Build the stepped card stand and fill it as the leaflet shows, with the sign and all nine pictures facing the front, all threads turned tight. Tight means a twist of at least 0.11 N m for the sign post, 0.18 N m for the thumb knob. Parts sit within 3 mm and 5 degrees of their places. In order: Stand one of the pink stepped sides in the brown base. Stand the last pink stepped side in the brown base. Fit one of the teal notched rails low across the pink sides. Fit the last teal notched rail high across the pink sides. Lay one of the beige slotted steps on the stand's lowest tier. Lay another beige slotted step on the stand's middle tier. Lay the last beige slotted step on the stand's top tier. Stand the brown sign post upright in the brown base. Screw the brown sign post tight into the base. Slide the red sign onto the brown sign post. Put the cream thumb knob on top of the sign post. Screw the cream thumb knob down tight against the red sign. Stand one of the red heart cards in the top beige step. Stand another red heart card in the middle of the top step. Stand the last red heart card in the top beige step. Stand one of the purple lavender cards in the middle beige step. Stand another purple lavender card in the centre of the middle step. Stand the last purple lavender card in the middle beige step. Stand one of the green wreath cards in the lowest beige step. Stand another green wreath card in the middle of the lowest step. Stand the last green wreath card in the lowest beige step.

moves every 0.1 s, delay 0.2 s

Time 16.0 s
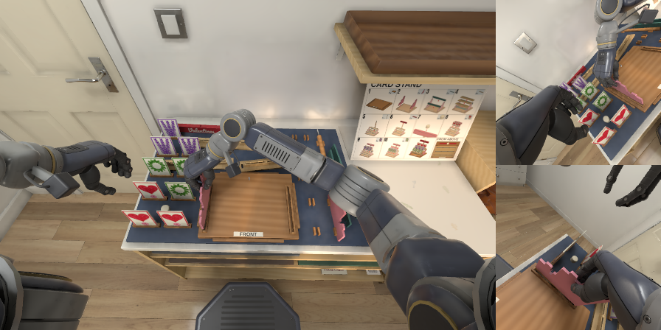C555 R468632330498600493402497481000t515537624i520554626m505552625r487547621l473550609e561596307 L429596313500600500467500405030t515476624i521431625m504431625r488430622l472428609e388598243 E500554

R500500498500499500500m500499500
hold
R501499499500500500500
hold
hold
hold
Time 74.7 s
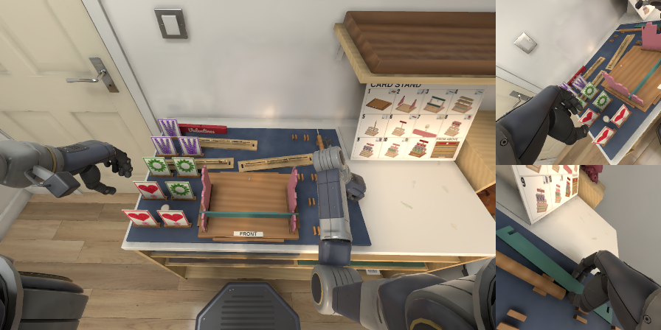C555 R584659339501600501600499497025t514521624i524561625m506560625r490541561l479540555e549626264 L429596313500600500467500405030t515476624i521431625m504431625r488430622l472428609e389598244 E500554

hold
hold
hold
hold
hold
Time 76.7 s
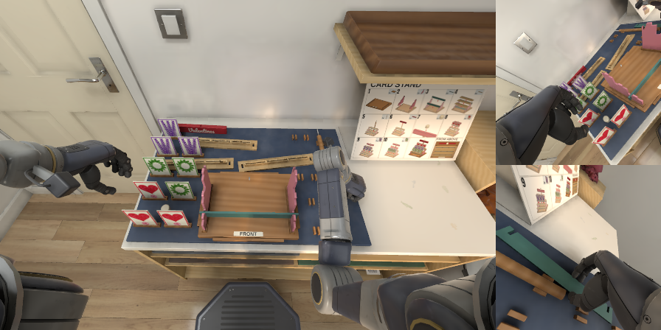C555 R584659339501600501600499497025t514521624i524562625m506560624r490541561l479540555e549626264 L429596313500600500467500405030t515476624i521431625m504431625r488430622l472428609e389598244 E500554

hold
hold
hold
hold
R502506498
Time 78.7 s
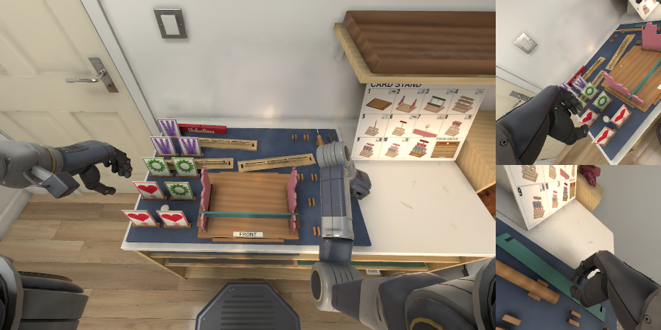C555 R585654339501600500600499497006t515532623i523554625m506554625r490540564l479540558e548626264 L429596313500600500467500405030t515476624i521431625m504431625r488430622l472428609e388598243 E500554

Rt500505500
R501498499t500504500m500499500
R501497499t500504500
Rt500504500
Rt500504500
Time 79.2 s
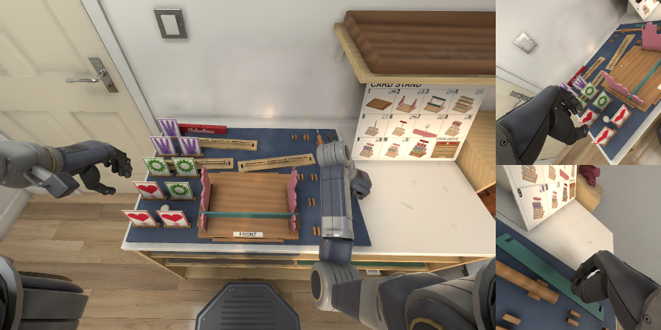C555 R585653338501600500600499497000t515538624i523550625m506551625r490540566l478539559e548625264 L429596313500600500467500405030t515476624i521431625m504431625r488430622l472428609e388598243 E500554

R500499499t500504500
Rt501506498i499497499m500497499
Rt501513495i498493498m499493497r500500497l501500498
Rt500504498i500497499m500497499
Rt500502499i500498499
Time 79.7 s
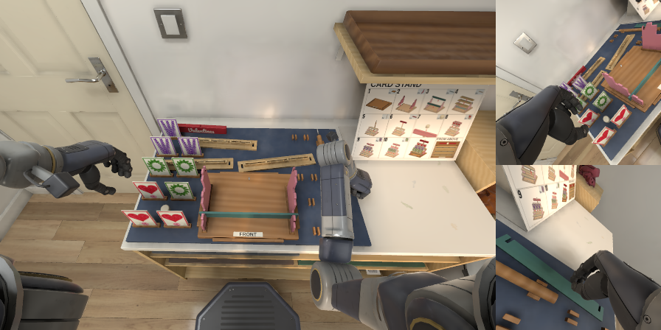C555 R585652338501600500600499497000t515541624i523550625m506550625r490540566l478539559e548625265 L429596313500600500467500405030t515476624i521431625m504431625r488430622l472428609e388598243 E500554

Rt501500500i501505501m501502500
Rt500491500i502512502m500513501r500500501l500500501
Rt500481501i501524501m501521501r500500502l500500502
Rt500480500i501523500m500521500r500500502
Ri499516499m500514500r500500502
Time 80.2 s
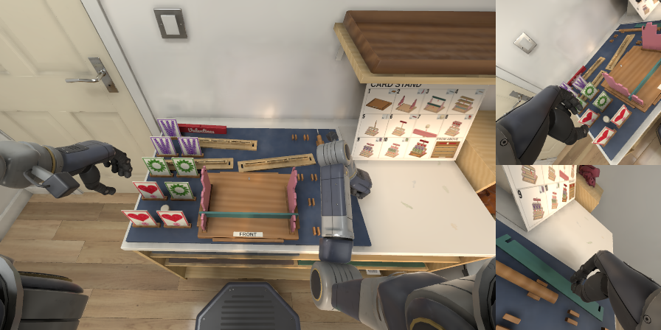C555 R585652338501600500600499497005t515535624i524554627m507557625r490540564l479539558e548625265 L429596313500600500467500405030t515476624i521431625m504431625r488430622l472428609e388598243 E500554

Ri499508499
hold
Ri500501499
hold
hold
hold
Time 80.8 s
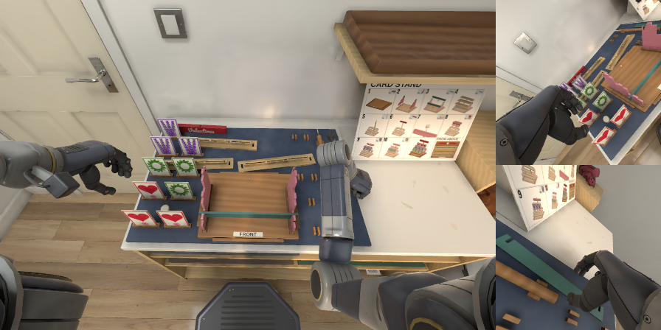C555 R585652338501600500600499497042t515518624i524575625m507575626r490540566l479539559e548625265 L429596313500600500467500405030t515476624i521431625m504431625r488430622l472428609e388598243 E500554

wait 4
R500500500500501500500
R500501500500502499500
hold
R499501499500502500500
R498501500500503500500
R498503500500504499500
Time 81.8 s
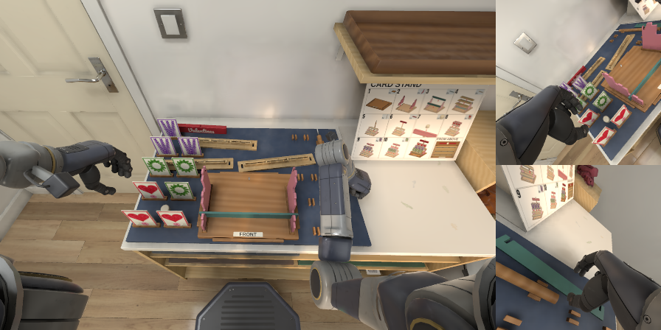C555 R585653339502600500600498495042t515518624i524575625m507575626r490540566l479539559e548625265 L429596313500600500467500405030t515476624i521431625m504431625r488430622l472428609e388598243 E500554

R498504500500504499500
R498507499500503500500
R499510499
R500511499
R501510499
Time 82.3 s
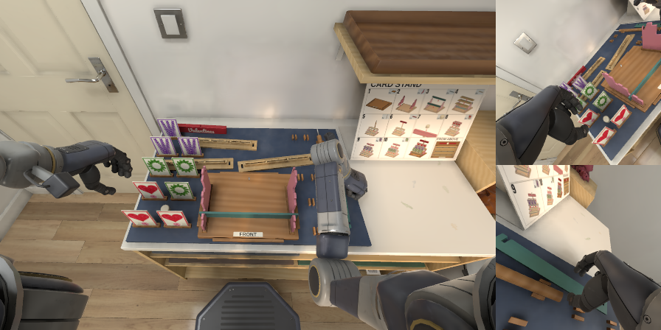C555 R583656339503600499599497488042t515518624i524575625m507575626r490540566l479539559e547625266 L429596313500600500467500405030t515476624i521431625m504431625r488430622l472428609e388598243 E500554

R501507499
hold
hold
Rt500504501i500495500m500494500
Rt500510501i500490500
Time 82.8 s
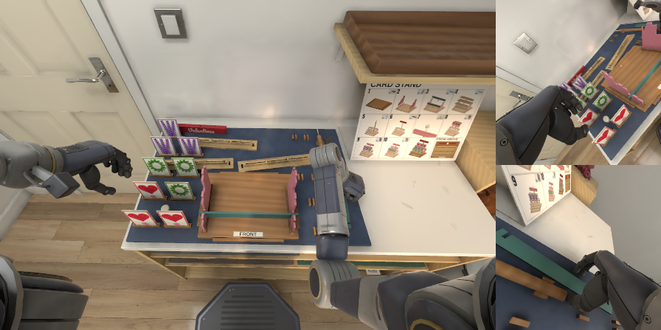C555 R583659339503600500599497488042t515518624i524575625m507575626r490540566l479539559e548625266 L429596313500600500467500405030t515476624i521431625m504431625r488430622l472428609e388598243 E500554

Rt501505500i500495500m500494500
R502503498500500499500t501507500i500495500m500494500
Rt501506499i500498500m500498500
Rt501510498i500496499m500498499r500501498l500500499
Rt501515497i499495499m499496498r500500497l501500497
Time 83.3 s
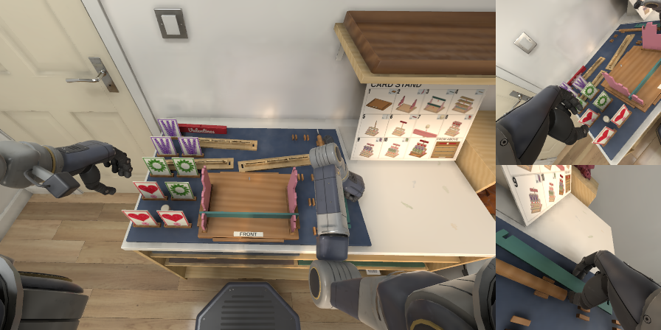C555 R583659339503600500599497489030t514522625i524567625m507567626r490540566l479539559e548625266 L429596313500600500467500405030t515476624i521431625m504431625r488430622l472428609e389598243 E500554

Rt501510498i500497499m499497499r500500497
Ri500497499r500500497l501500497
Ri500496499r500500497
Rt501507499l500501498
Rr500501498
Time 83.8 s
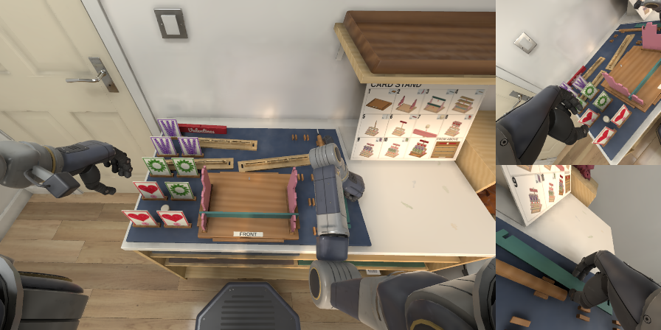C555 R583659339503600500599497489024t515526624i524565625m506565625r490540562l479539556e548625265 L429596313500600500467500405030t515476624i521431625m504431625r488430622l472428609e389598243 E500554

hold
hold
hold
hold
R502502494r500501499l500500499
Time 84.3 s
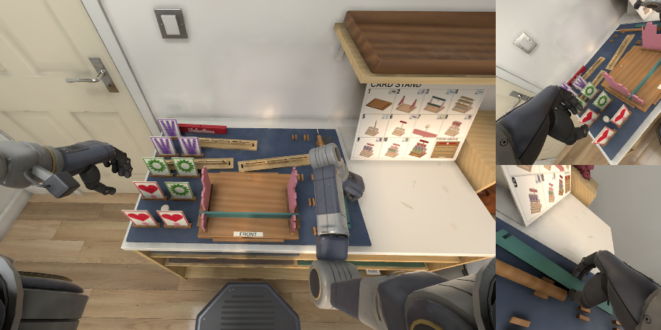C555 R583659339504600500599496489023t515526624i524564625m506565625r490541560l479540554e548625265 L429596313500600500467500405030t515476624i521431625m504431625r488430622l472428609e388598243 E500554

R503502488500499500500
R504502483499497500500t500507498
R505502480499497500500r500501499
R505502479500497500500t499507498l500501499
R504502479500497501500
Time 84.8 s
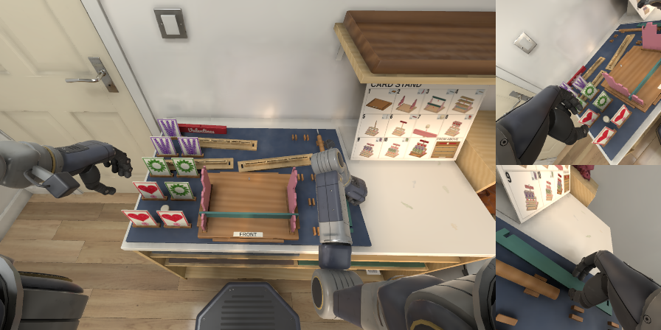C555 R584659335504600500600496491023t516527624i524564625m506565625r490542559l478540553e549626261 L429596313500600500467500405030t515476624i521431625m504431625r488430622l472428609e388598243 E500554

R504503479499497501500m501498499
R504503479499497500500t499505499l501500501
R504504478499497500500t500504500i499499500m500499500
R503504478499497500500t499504500
R503504478499497500500t499505499i499498500m500499500r499500499l500500499
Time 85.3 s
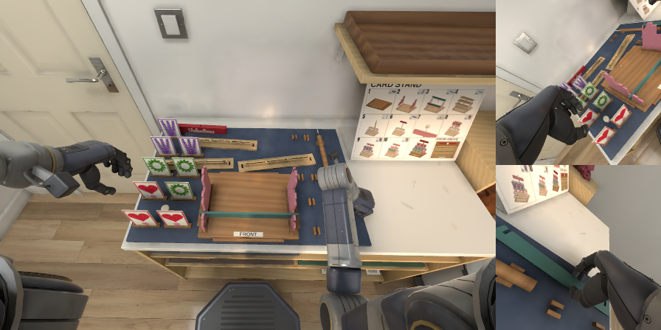C555 R586658325504600501600496497016t517531623i524562624m507564624r490542558l479541553e551628250 L429596313500600500467500405030t515476624i521431625m504431625r488430622l472428609e389598243 E500554

R504504478499497500500t498503500i500499500
R503504478498497500500t498500500m500500499
R503505478498497501500t498499500i501500500m500501500r500500501
R503505478499497501500t497497500i500501500r500499502l500499502
R503505477499497500500r500499503
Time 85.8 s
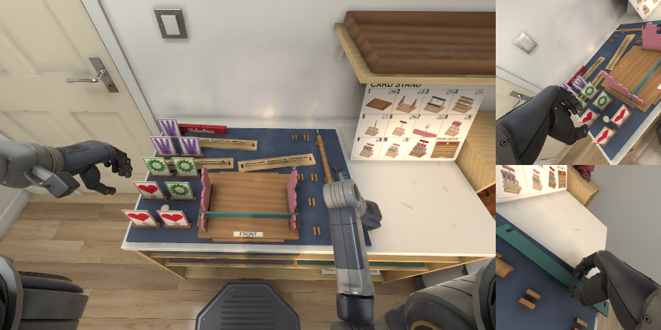C555 R587658315504600501600496502016t518533623i524563625m506565624r490542557l478541552e554628238 L429596313500600500467500405030t515476624i521431625m504431625r488430622l472428609e388598243 E500554

R503504477499497500500t497497501r500499503l501499503
R503504478498497500500t497499500i499500500
R503504478498497500500t497501500i500499500m500499500r500501500l501500500
R502504478499497501500r500501498l500501498
R502504481499497501500t497502500i500498500
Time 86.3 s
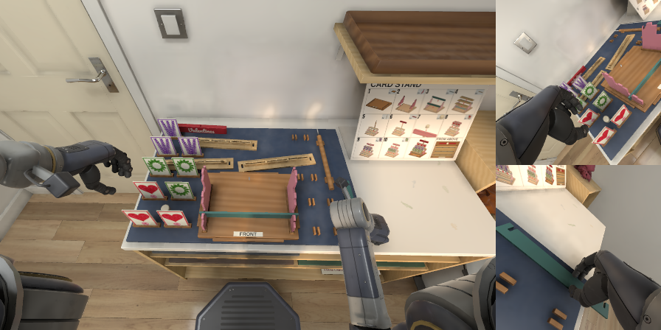C555 R588658304504600501600496508017t518532623i523564625m506565625r490541561l479540556e557625225 L429596313500600500467500405030t515476624i521431625m504431625r488430622l472428609e388598243 E500554

R502504484499498500500r500500498l500501498
Rt497500500i500499500
Rt498499500l501500500
Rt498497500i499500500m500501500r500500501l501499501
R501504497t498497501i500501500r500499502l500499502
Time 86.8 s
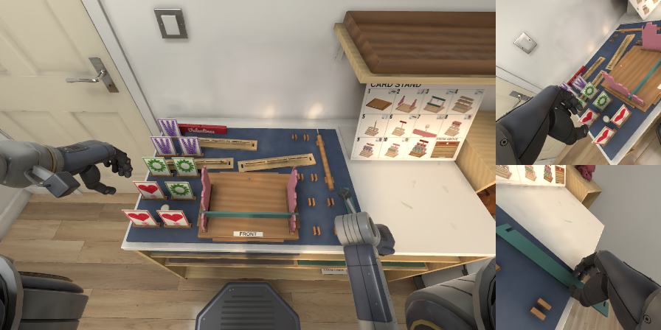C555 R588658298504600501599496512016t518532623i524564625m506564625r490542559l479541553e559621216 L429596313500600500467500405030t515476624i521431625m504431625r488430622l472428609e388598243 E500554

Rt498497501r500500502l500500502
R501503497t498494501i500504500m500503500r500500502l500500502
R501502497t497489502i500508501m500507501r500500503
R501501497t497487502i500510501m500509501r500501503l500500502
R501500498t498488500m500507500r500500502
Rt500495500i500504500r500500502l500500502
hold
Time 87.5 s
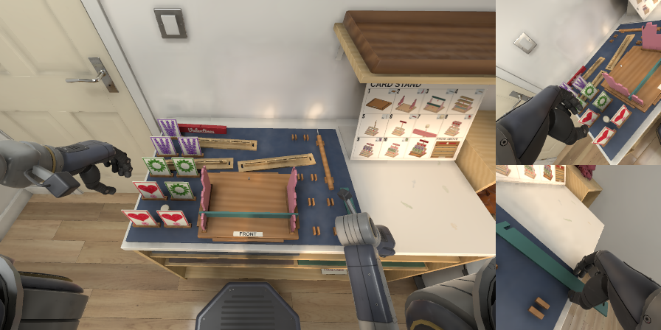C555 R588659297503600500599497512036t515521625i524573626m506573626r490542563l478540557e559621216 L429596313500600500467500405030t515476624i521431625m504431625r488430622l472428609e388598243 E500554

R501500497500501500500r500499501
R501500493500502500500r500499501l501499501
R501500490500504500500
R501500489500505500500
R501501489500504500500l500500501
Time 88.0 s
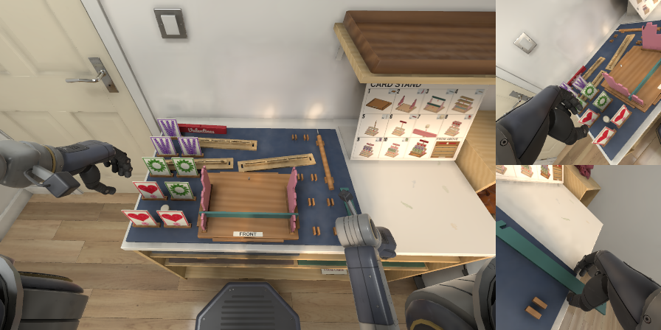C555 R588658295504600500599496509042t515518625i524575626m507576625r490541565l479540559e559621215 L429596313500600500467500405030t515476624i521431625m504431625r488430622l472428609e388598243 E500554

R500502490500504500500
R500504493
R501506497
R501505499
hold
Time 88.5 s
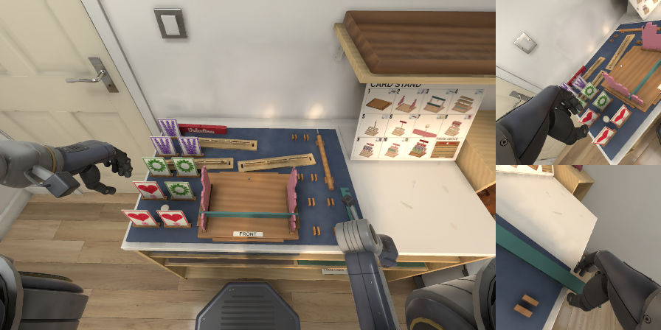C555 R589660291504600500600496503042t515518625i524575626m507576625r490541566l479539560e559619212 L429596313500600500467500405030t515476624i521431625m504431625r488430622l472428609e388598243 E500554

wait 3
Rt500506500i500495500m500495500
R500499499
Rt500506500i500494500m500495500
Rt500505500i500494500m500495500
Rt500505500i500494500m500495500
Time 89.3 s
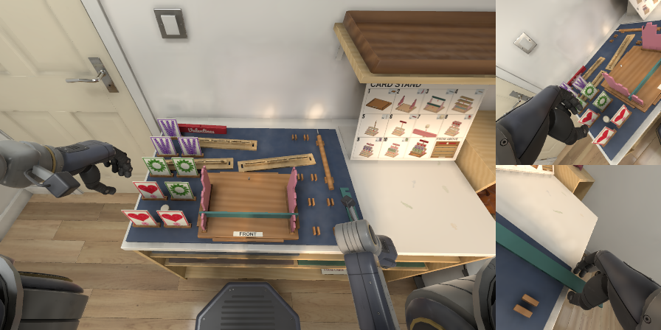C555 R589660291504600500600496503034t515522625i524571626m506572625r490541566l478539560e559619212 L429596313500600500467500405030t515476624i521431625m504431625r488430622l472428609e388598243 E500554

Rt500501500i500499500m500495500
Rt500505498i500497499m500499499
Rt501514496i499494498m500496498r500500498l500500498
Rt501521494i499490497m499493497r500500497l501500497
Rt501521494i498489497m499491497r500500497
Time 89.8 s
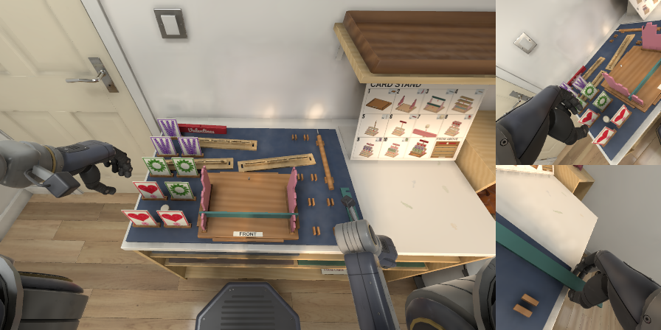C555 R588660291504600500600496503027t515525625i524567626m507567625r490541566l478539560e559619212 L429596313500600500467500405030t515476624i521431625m504431625r488430622l472428609e388598243 E500554

Rr500500497l501501497
Rt502520494r500500497
Ri499489497r500500497l500500498
Rr500500497l500500498
hold
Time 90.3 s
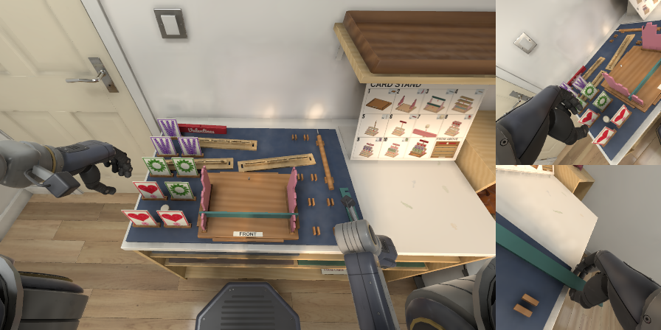C555 R588660291504600500600496503025t515527624i523567625m506567625r490540561l479540555e559619212 L429596313500600500467500405030t515476624i521431625m504431625r488430622l472428609e388598243 E500554

Rr500501497l500501498
hold
hold
Rr499501499l500501499
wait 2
R501497499
R501493500
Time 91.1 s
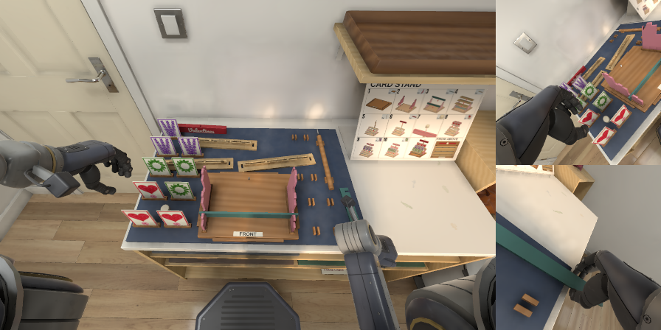C555 R588660291504600500600496503025t515527624i524567625m506567625r490542556l478542551e559619212 L429596313500600500467500405030t515476624i521431625m504431625r488430622l472428609e388598243 E500554

R500491502
R499490505500501500500
R499492508
R499494511
R499495512
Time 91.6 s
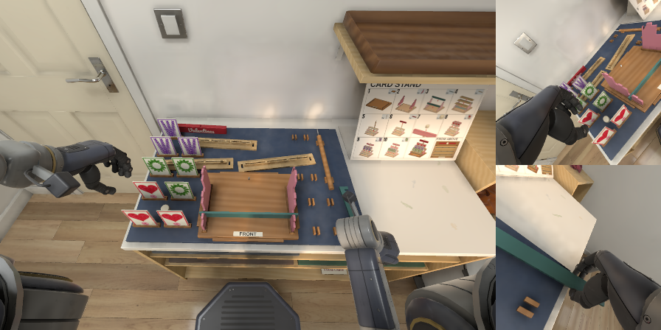C555 R588656293504600500600496502025t515527624i524567625m506567625r490542556l478542551e559620214 L429596313500600500467500405030t515476624i521431625m504431625r488430622l472428609e388598243 E500554

R499496511
R499496509
R499497508
hold
R500499500
